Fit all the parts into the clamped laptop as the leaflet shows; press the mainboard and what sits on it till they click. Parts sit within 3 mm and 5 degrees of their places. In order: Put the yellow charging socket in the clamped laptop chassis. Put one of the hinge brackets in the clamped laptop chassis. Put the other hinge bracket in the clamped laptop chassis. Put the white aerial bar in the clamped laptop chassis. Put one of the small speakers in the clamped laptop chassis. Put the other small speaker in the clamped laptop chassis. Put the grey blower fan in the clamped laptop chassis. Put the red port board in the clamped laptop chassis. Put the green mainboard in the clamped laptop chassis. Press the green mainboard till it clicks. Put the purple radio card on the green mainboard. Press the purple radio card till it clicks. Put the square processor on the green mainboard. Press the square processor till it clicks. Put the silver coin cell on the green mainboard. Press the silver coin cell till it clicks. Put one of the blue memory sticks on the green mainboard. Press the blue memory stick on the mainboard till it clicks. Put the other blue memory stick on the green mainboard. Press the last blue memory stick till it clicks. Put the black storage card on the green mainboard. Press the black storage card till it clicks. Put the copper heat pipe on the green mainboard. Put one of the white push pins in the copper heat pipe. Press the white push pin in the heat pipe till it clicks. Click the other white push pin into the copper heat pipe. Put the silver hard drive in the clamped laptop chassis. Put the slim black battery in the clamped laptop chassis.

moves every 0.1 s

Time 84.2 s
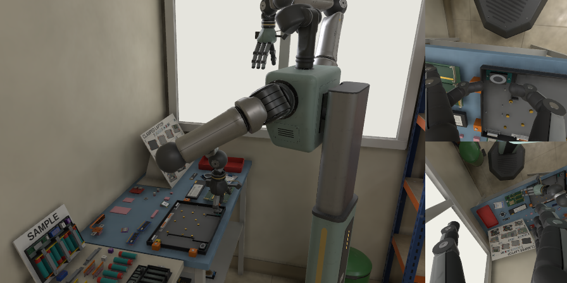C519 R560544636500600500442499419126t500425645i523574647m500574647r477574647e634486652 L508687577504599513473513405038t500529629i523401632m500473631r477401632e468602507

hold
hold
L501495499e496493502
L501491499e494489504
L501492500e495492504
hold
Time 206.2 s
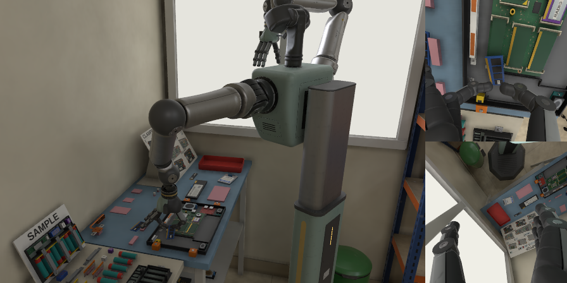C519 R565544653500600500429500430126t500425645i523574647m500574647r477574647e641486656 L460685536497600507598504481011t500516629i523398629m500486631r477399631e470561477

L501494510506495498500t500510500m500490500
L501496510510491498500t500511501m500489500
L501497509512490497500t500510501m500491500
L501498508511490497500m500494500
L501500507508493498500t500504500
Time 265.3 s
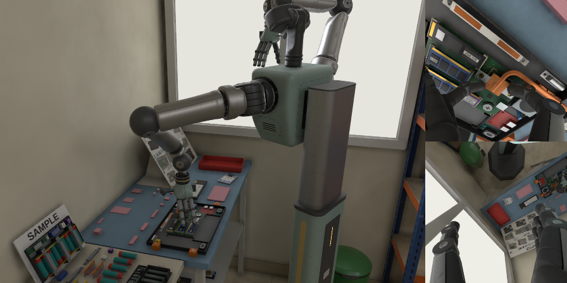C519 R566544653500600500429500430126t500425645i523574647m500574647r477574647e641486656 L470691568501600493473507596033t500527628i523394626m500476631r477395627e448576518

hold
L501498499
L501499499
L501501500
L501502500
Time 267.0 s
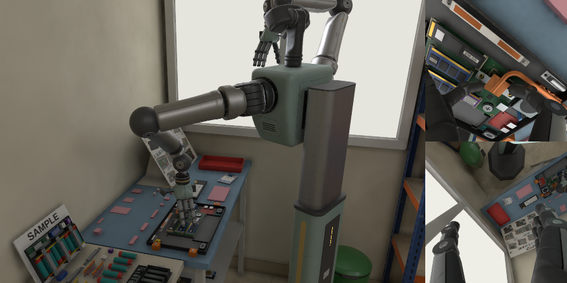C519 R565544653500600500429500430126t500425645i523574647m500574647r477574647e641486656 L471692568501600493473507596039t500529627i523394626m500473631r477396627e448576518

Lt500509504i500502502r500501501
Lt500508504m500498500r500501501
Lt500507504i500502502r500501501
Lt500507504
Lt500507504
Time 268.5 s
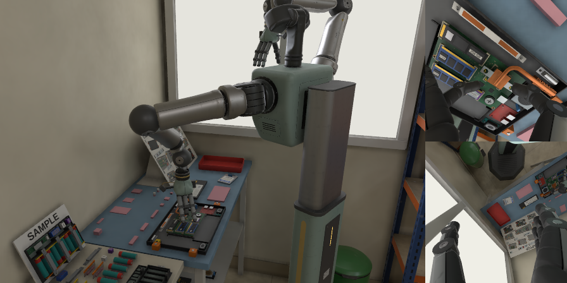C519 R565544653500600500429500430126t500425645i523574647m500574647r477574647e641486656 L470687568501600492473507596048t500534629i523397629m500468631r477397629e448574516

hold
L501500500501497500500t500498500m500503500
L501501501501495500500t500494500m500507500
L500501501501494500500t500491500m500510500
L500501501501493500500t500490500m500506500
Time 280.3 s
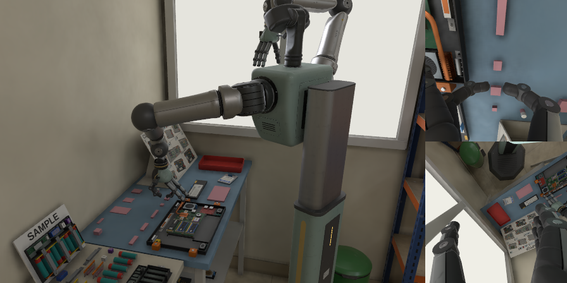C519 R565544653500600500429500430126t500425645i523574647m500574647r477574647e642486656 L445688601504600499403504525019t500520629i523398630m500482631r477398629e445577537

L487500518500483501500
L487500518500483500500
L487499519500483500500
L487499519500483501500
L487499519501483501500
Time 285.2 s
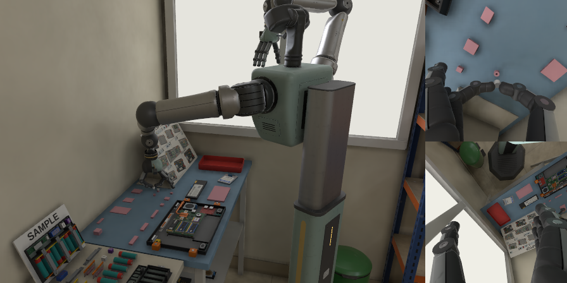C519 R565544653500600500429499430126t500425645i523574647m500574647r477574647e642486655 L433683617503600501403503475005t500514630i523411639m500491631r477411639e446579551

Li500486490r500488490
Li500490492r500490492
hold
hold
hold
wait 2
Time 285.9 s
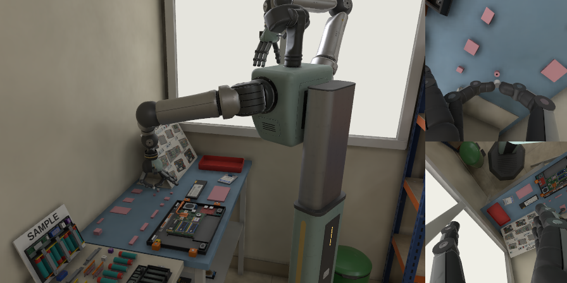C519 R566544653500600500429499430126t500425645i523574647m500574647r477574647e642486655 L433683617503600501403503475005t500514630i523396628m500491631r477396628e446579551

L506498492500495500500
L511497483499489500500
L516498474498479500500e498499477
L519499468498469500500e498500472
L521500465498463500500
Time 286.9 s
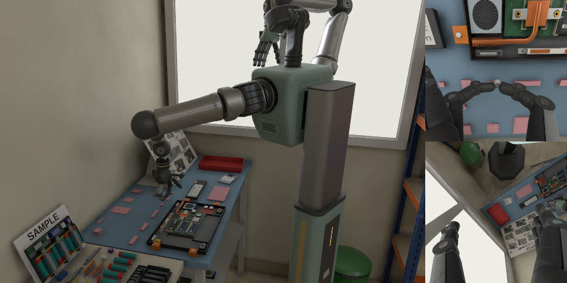C519 R565544653500600500429499430126t500425645i523574647m500574647r477574647e641486655 L451683588504600498472499404005t500514630i523396628m500491631r477396628e447581524

L522500465497461501500e505496474
L522500465497461501500
L521500466497461501500
L521500467497462501500
L519500470497465501500
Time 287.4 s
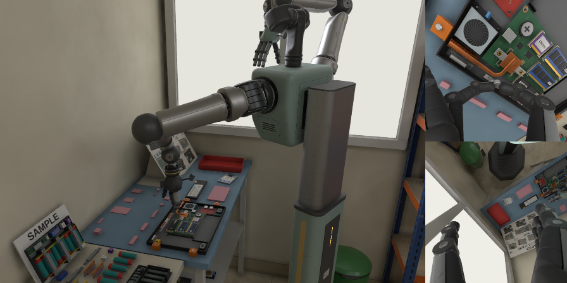C519 R565544653500600500429500430126t500425645i523574647m500574647r477574647e641486656 L461684572504600495536494407005t500514630i523396628m500491631r477396628e451579509

L517501475498471501500
L513503481498481501500
L509504487499489501500
L504503494
hold
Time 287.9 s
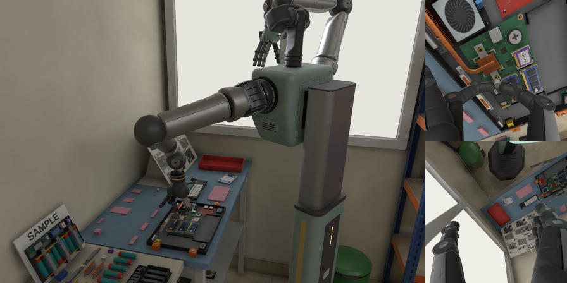C519 R565544653500600500429500430126t500425645i523574647m500574647r477574647e641486656 L468686561505600494569493428005t500514630i523396628m500491631r477396628e454578502

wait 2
L502499500500500500500
hold
L502501501
L502503501
L501503501
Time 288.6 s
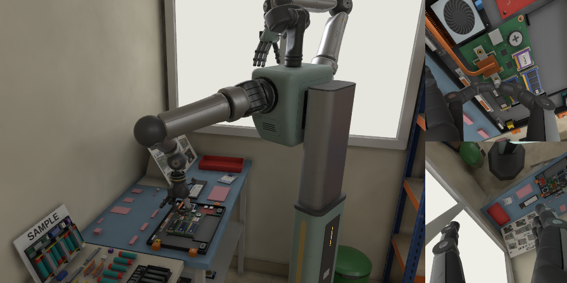C519 R565544653500600500429500430126t500425645i523574647m500574647r477574647e641486656 L469687561505600494569492428005t500514630i523396628m500491631r477396628e454579503

L501502500
hold
hold
hold
L501502500
L501505500
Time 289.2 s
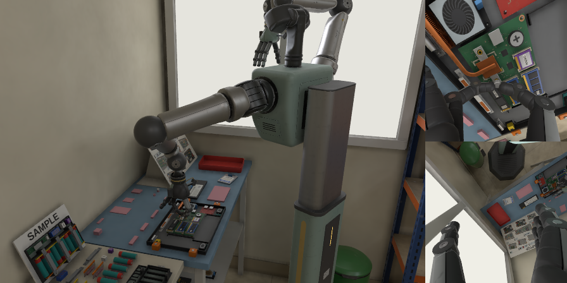C519 R565544653500600500429500430126t500425645i523574647m500574647r477574647e641486656 L469688561505600494569492428005t500514630i523396628m500491631r477396628e454579503

hold
L501502500
hold
hold
L500505500
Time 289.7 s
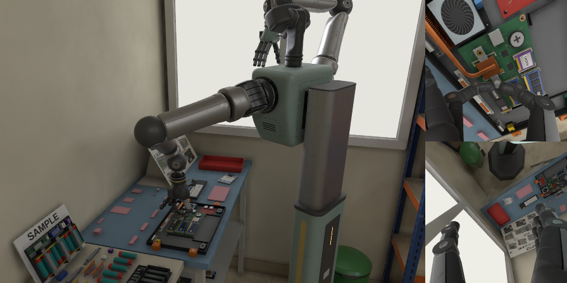C519 R566544653500600500429499430126t500425645i523574647m500574647r477574647e641486656 L469688561505600494569492428005t500514630i523396628m500491631r477396628e454580503

L500507500
L500507500
hold
Lt500486491i500499499
hold
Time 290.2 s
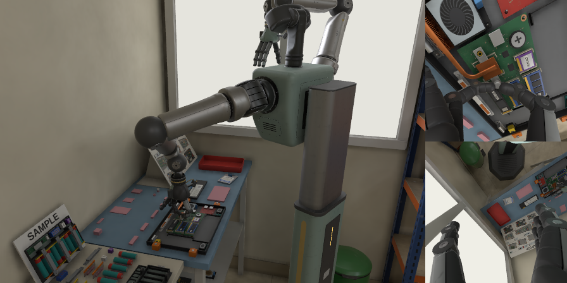C519 R566545653500600500429499430126t500425645i523574647m500574647r477574647e641486656 L469689562505600494569492428005t500514629i523396628m500491630r477396628e454580503

hold
L500508499
L500511499
hold
L500509499
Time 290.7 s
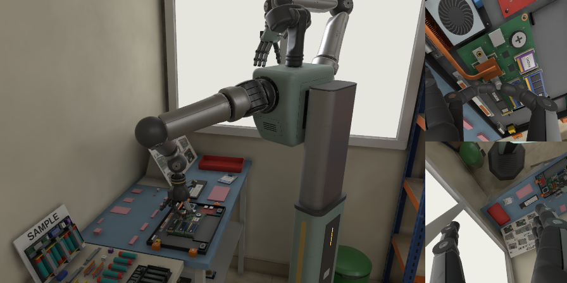C519 R566544653499600500429499430126t500425645i523574647m500574647r477574647e641486656 L469690562505600494569492428006t500516629i523396628m500493628r477396628e454580504

hold
hold
L501503499
L501498499
L501498499
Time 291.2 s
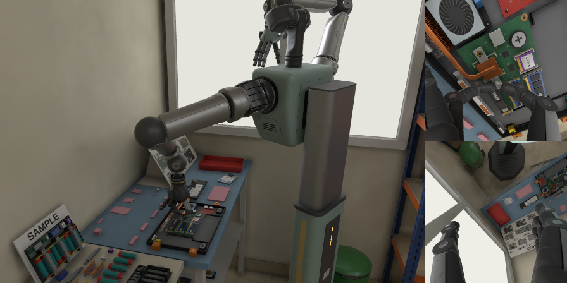C519 R565545653500600500429499430126t500425645i523574647m500574647r477574647e641486656 L468689562505600494569492428005t500516630i523396628m500493629r477396628e454580503

hold
hold
hold
Lt500488493m500517489
R501500500 Lt500496498m500507497
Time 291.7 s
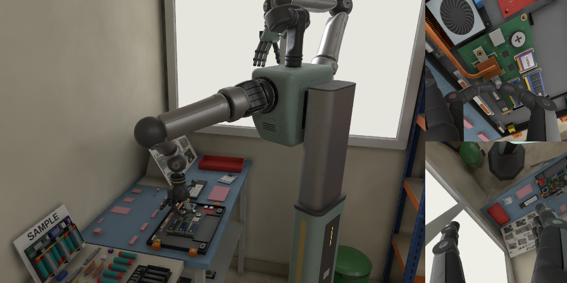C519 R566544653500600500429500430126t500425645i523574647m500574647r477574647e641486656 L468689562505600494569492428005t500516630i523396628m500493630r477396628e454580503

Lt500501500m500501500
Lm500499500
Lt500501500
Lt500502500m500498500
Lt500504500m500497500
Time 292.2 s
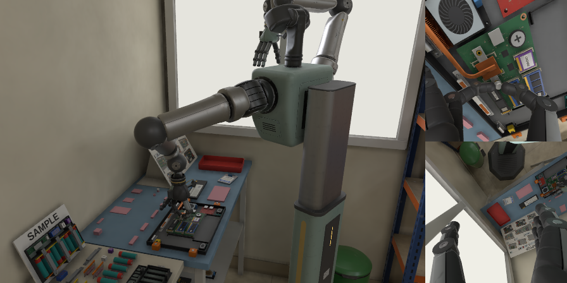C519 R565544653500600500429500430126t500425645i523574647m500574647r477574647e641486656 L469689561505600494569492428009t500518630i523396628m500491630r477396628e454580503

Lt500507499i500501500m500491500
Lt500505499m500490500r500501501
Lt500501499m500494500
Lt500498500i500497497m500498501
L501497500t500497500i500496496
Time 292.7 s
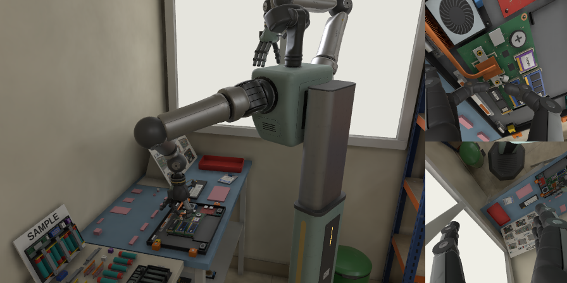C519 R565544653500600500429500430126t500425645i523574647m500574647r477574647e641486656 L468689561505600494569492428021t500521629i523400631m500482630r477397629e454580503

L501495500t500497500i500495496
L501493500i500496496
L501492500i500498498
L501494500
Li500501501
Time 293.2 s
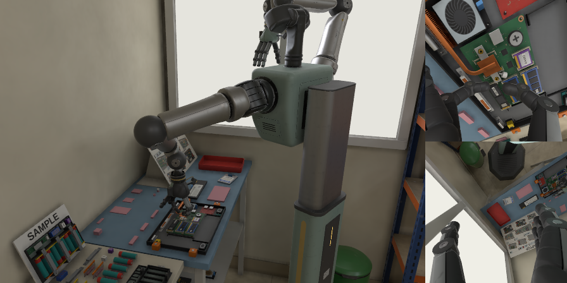C519 R565544653500600500429500430126t500425645i523574647m500574647r477574647e641486656 L468686561505600494569492428018t500519629i523397628m500483631r477397629e454579502

hold
hold
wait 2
L502499500
hold
hold
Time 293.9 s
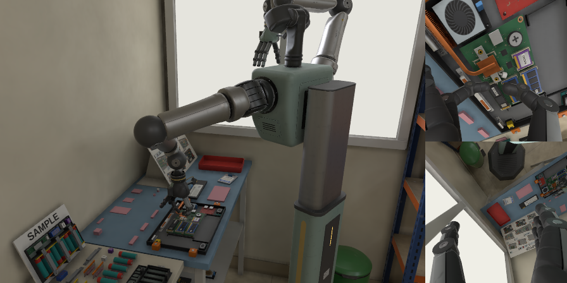C519 R565544653500600500429500430126t500425645i523574647m500574647r477574647e641486656 L469686562505600494569492428018t500519629i523397629m500483631r477397629e454579502

hold
L501500499502500502500t500497500m500504500
L501500499503500503500t500495500m500505500
L502500498504500503500m500505500
L501501498504500503500t500496500m500505500
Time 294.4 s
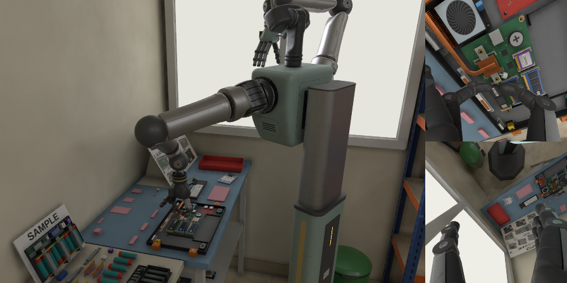C519 R565544653500600500429500430126t500425645i523574647m500574647r477574647e641486656 L469687561501600499570498428010t500515629i523397629m500487631r477397629e455578500

L501502498503500502500t500497500m500505500
L501503500t500497500m500505500
L501504500t500496500m500505500
L501505500t500496500m500505500
L501510500t500495499
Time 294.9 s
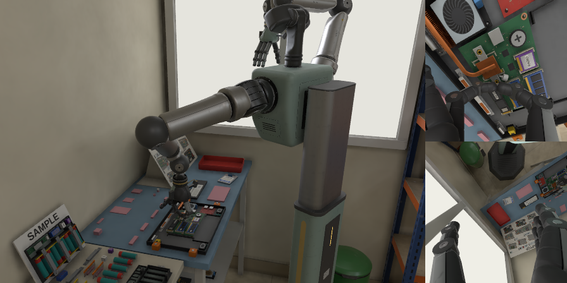C519 R565544653500600500429500430126t500425645i523574647m500574647r477574647e641486656 L468689561500600500569500428000t500510630i523397629m500494631r477397629e456578498

L501515500t500495499
L502511500t500498498m500504497
L501507500t500497498i500504503m500508496r500503502
Lt500491495i500506505m500516491r500505504
Lt500487492i500506505m500522485r500506505
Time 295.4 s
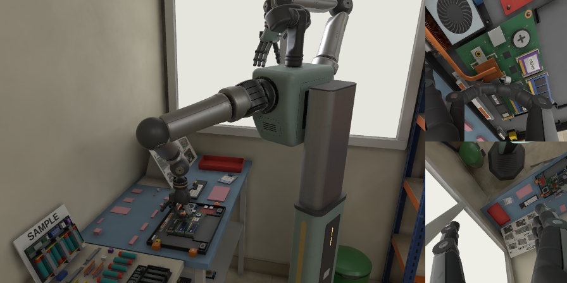C519 R566545653500600500429499430126t500425645i523574647m500574647r477574647e641486656 L468692561500600501569501428000t500508626i523399631m500496628r477401632e456580499

L502503499i500506505m500522486r500506505
L502495499r500506505
L502486499i500506505r500507505
L502484499t500487492i500506505r500507504
L501488500i500507505m500521484r500506504
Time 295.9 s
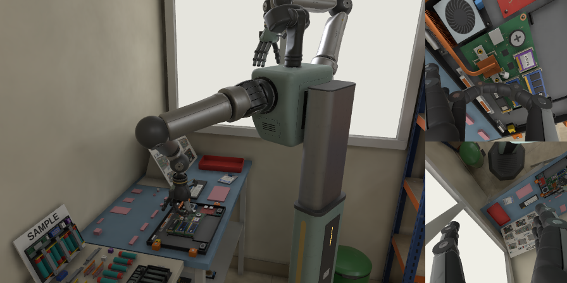C519 R565544653500600500429500430126t500425645i523574647m500574647r477574647e641486656 L469687561500600501569501428000t500508627i523405636m500497629r477411639e456578498

L501490500i500507505r500507504
L501488500i500507504r500507504
L501485500i500507504r500505503
L501484500i500506503r500504502
L501490500t500490494i500507504m500516489r500506503
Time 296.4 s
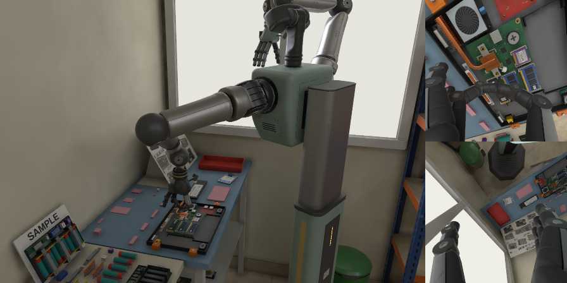C519 R565544653500600500429500430126t500425645i523574647m500574647r477574647e641486656 L469681561500600501569501428000t500508627i523416642m500497629r477419644e457575496

L501496500t500494496i500507504m500510493r500507503
Lt500499498i500507503m500504497r500507503
Lt500502500i500506502m500499500r500504501
L501500500t500502500i500501500m500499500r500499499
L505501499502504501500t500504500i500492496m500495500r500491496
L508503498504510503500t500508501i500483491m500489501r500483491
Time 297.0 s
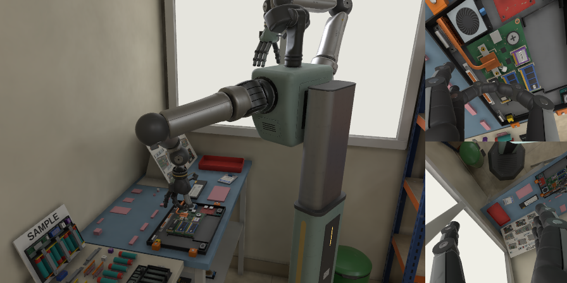C519 R565544653500600500429500430126t500425645i523574647m500574647r477574647e641486656 L469681561499600502568501426000t500512628i523422645m500494630r477423645e457575495

L507503498506518504500t500510501i500484491m500486501r500481489
L505502498508524506500i500487491m500489501r500484490
L504501498508526507500i500487490r500487490
L503501498508527508500t500502500m500498500r500492493
L503501499508527510500
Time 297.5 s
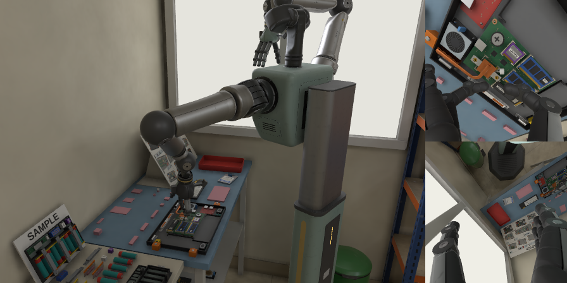C519 R565544653500600500429500430126t500425645i523574647m500574647r477574647e641486656 L471682561492598516530518406022t500521628i523399631m500481631r477400631e463571486

L503501498508526511500
L503500499507526511500t500499501
L503501498507526512500m500501500
L503501498506526513500
L503501499506525515500t500499500
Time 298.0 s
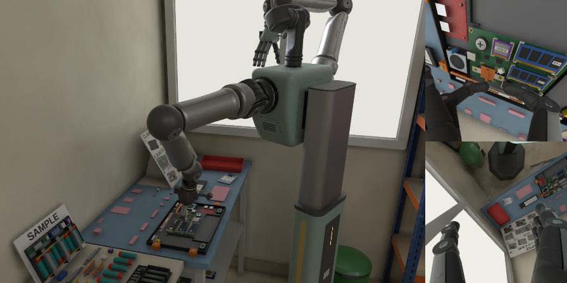C519 R565544653500600500429500430126t500425645i523574647m500574647r477574647e641486656 L472683560483593534479530407021t500520629i523397629m500481631r477398629e469565479

L503501500506524516500
L502501499505524516500
L502501499504524517500
L503502499504523519500
L503502499504522520500
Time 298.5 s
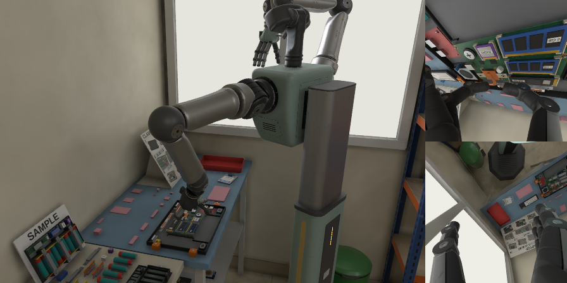C519 R565544653500600500429500430126t500425645i523574647m500574647r477574647e641486656 L473684560474583550433522429020t500520629i523397629m500482631r477398629e469566478

L503502499503521519500
L503503500502516516500
L503506499502511512500
L503504500501506506500
hold
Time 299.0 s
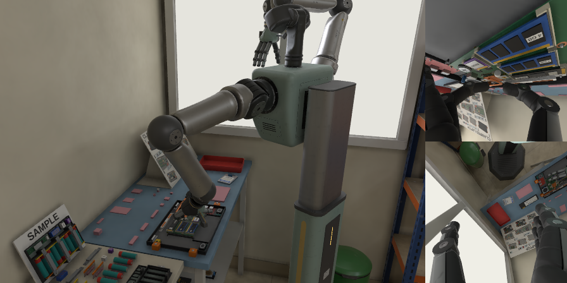C519 R565544653500600500429500430126t500425645i523574647m500574647r477574647e641486656 L474686560469574560414505450020t500520629i523397629m500482631r477398629e468573480

hold
L501499500
L501500500
L501507500
L501513500
L500512500
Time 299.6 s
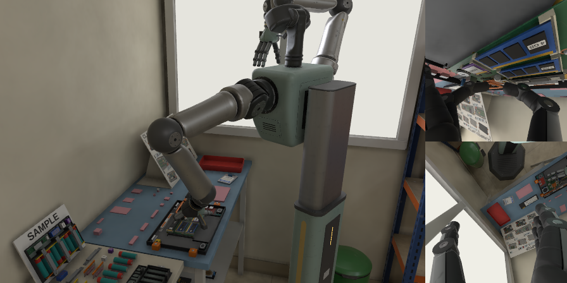C519 R565544653500600500429500430126t500425645i523574647m500574647r477574647e641486656 L474689560469574560414505450020t500520629i523397629m500482631r477398629e467576482

L501507500
hold
hold
hold
Lt500500501m500502500
Lt500497501m500505500
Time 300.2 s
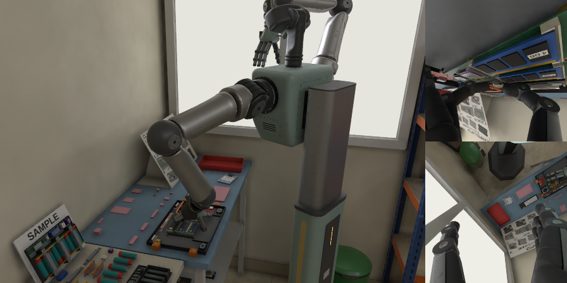C519 R565545653500600500429500430126t500425645i523574647m500574647r477574647e641486656 L473691560469574560414504450019t500519628i523397629m500483631r477398629e467577482

Lm500505500
Lt500496501m500505500
Lm500505500
R502500500 Lt500496500m500505500
Lm500505500
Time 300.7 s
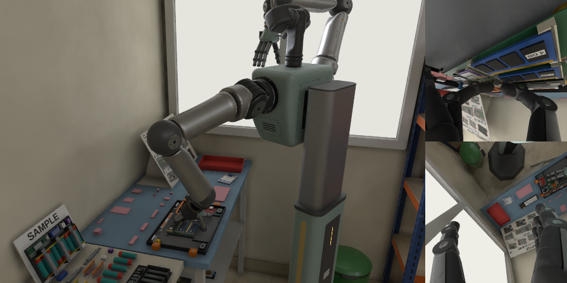C519 R565545653500600500429500430126t500425645i523574647m500574647r477574647e641486656 L473691560469574560414504450007t500516629i523397629m500490631r477398629e467577482

Lt500496500m500505500
Lt500496501m500505500
Lt500499500i500501501m500503498r500501501
Lt500498498i500504504m500506495r500503503
Lt500496497i500506505m500510493r500506505
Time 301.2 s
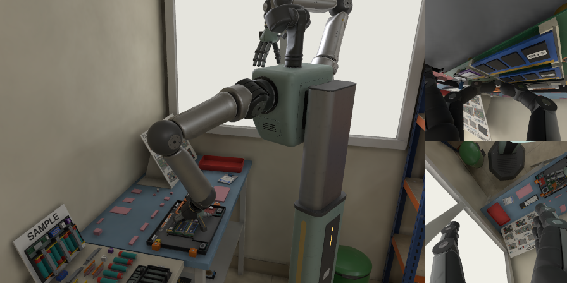C519 R565545653500600500429500430126t500425645i523574647m500574647r477574647e641486656 L473691560469574560414504450005t500516629i523399631m500492631r477399630e467577482

Lt500495497i500506505m500509494r500506505
Lt500494497i500506505m500510494r500506505
Lt500494498i500506505r500506505
L502500500i500506505r500507505
L502498500i500507505r500507504
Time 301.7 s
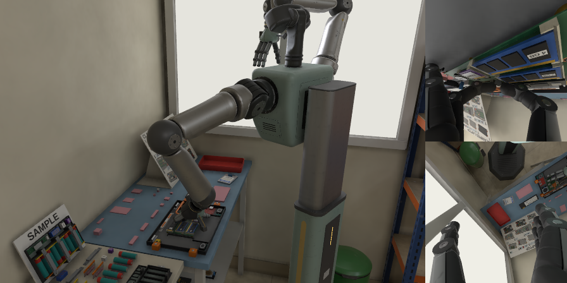C519 R565545653500600500429500430126t500425645i523574647m500574647r477574647e641486656 L473691560469574560414505450005t500516629i523405636m500493631r477409638e467577482

L502494500r500507504
L501490500t500493496r500507504
L501487500t500494496i500504503m500508495r500507504
L501486500t500496498i500503502m500505497r500506503
L502490500i500501500m500504498r500503501
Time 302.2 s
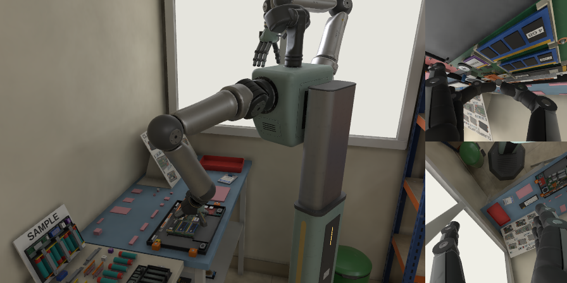C519 R565545653500600500429500430126t500425645i523574647m500574647r477574647e641486656 L473685560469574560414505450005t500516629i523412641m500493631r477419644e468572480

Li500497498r500499499
L501499500501500500500i500498498r500496498
Lr500496498
hold
L502498500500501501500t500497498i500502501m500505497r500498499
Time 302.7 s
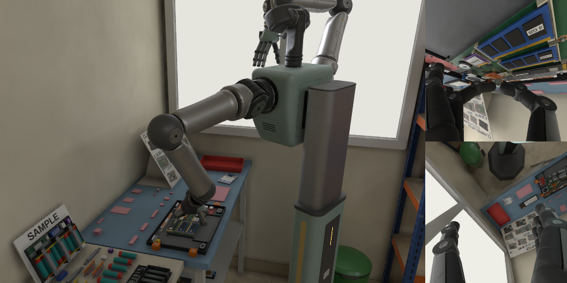C519 R565545653500600500429500430126t500425645i523574647m500574647r477574647e641486656 L473685560469573561414505450005t500515629i523411639m500492631r477416642e468572480

L502489500498503503500
L501478500496505506500
L500468501491511513500
L498465505487517520500
L490474517484520523500i500502501
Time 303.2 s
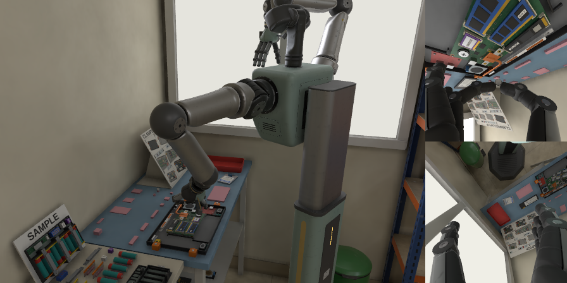C519 R566545653500600500429500430126t500425645i523574647m500574647r477574647e641486656 L472672561464575555407478469005t500515629i523413640m500492631r477415641e471563477

L482487529483521523500t500496497i500503502m500506496r500501501
L478495536482522523500t500495497i500505503m500507496r500504502
L477499537481522522500i500505503m500508495r500505502
L477500537480521521500t500494497i500504502m500509495r500504502
L477499536480521521500i500503501m500510494r500503502
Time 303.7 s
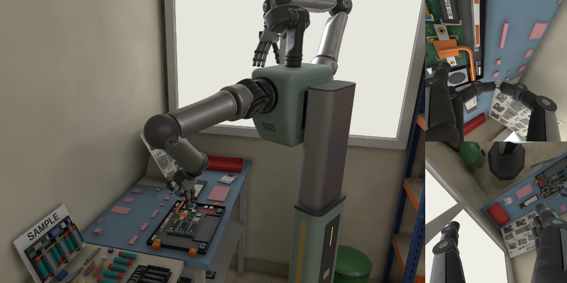C519 R565545653500600500429500430126t500425645i523574647m500574647r477574647e641486656 L459670580453576544423440521005t500515629i523419644m500492631r477419644e465573484

L478498536479522520500i500502501r500503501
L478499536478522519500t500494496i500503501r500503501e481519534
L477500536478521518500
L477500536478521518500
L478500534477520517500
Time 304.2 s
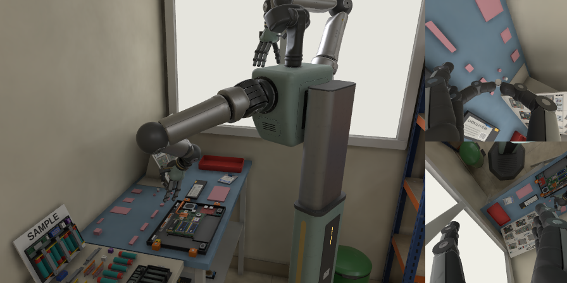C519 R565545653500600500429500430126t500425645i523574647m500574647r477574647e641486656 L445670600442574534463440571005t500515629i523422645m500492631r477422645e455584503

L479500532477519515500
L478500533476519515500
L479503533474520515500
L484514526473520514500
L491528515473519513500
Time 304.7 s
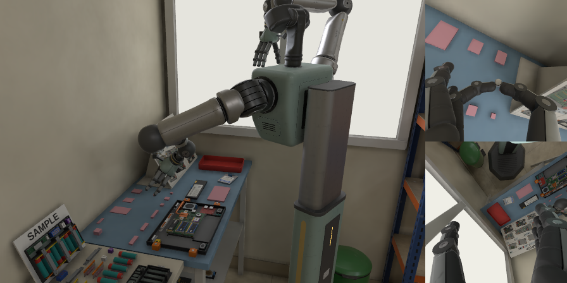C519 R565545653500600500429500430126t500425645i523574647m500574647r477574647e641486656 L434674616433571522507477597005t500515629i523422645m500492631r477422645e450594530

L497533505476517512500
L500530501480514510500
L502525499486510506500
L502518498493505503500t500495497m500507495
L501510498497502501500t500497498i500499500m500505497r500499500
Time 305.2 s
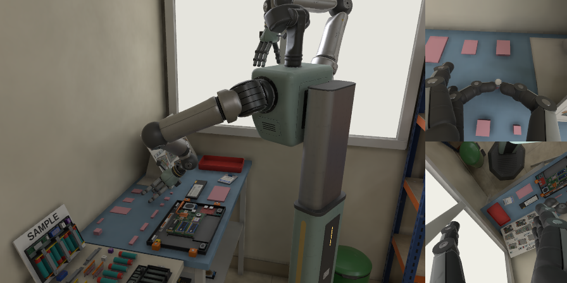C519 R566545653500600500429500430126t500425645i523574647m500574647r477574647e642486656 L433687616428568516527506596005t500515629i523422645m500492631r477422645e451596544

Li500496498r500496498
Li500494497r500494497
Li500494497
hold
Li500497499r500497499
L501500500
